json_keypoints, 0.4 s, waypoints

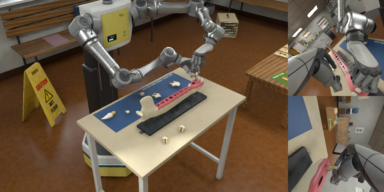R 594 260 160, 82 -3 -58, 5 100 2, 2, tips 18 37 122, 19 62 123, 7 48 68, -11 47 61. L 612 235 240, 9 -15 -99, 16 98 -13, 13, tips 16 -30 122, 18 -71 124, 7 -47 80, -11 -44 71. Base. Camera 1480 -1031 1064, -60 56 -57, 69 72 -1
{"right": {"points": [495.8, 263.5, 229.1, 593.1, 249.1, 159.5, 594.2, 270.9, 159.9], "thumb": [17.5, 37.3, 121.5], "index": [18.9, 62.1, 123.1], "middle": [7.2, 48.3, 68.1], "ring": [-10.8, 46.7, 60.9]}, "left": {"points": [601.4, 252.3, 358.2, 614.5, 250.7, 237.8, 609.1, 218.6, 242.2], "thumb": [16.3, -30.2, 122.4], "index": [17.6, -71.5, 123.8], "middle": [7.0, -47.0, 79.6], "ring": [-10.6, -43.5, 71.1]}, "base": [0.0, 0.0, 0.000]}

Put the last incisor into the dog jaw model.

{"right": {"points": [495.8, 262.9, 226.3, 594.0, 250.5, 157.6, 594.9, 270.4, 158.2], "thumb": [17.5, 39.7, 121.1], "index": [19.9, 59.1, 122.1], "middle": [7.2, 48.3, 69.6], "ring": [-10.8, 45.7, 61.9]}, "left": {"points": [601.8, 252.1, 358.7, 615.3, 250.0, 238.3, 610.1, 218.3, 242.7], "thumb": [16.3, -29.8, 121.9], "index": [17.6, -71.6, 123.3], "middle": [6.3, -47.0, 79.1], "ring": [-10.6, -43.7, 71.2]}}
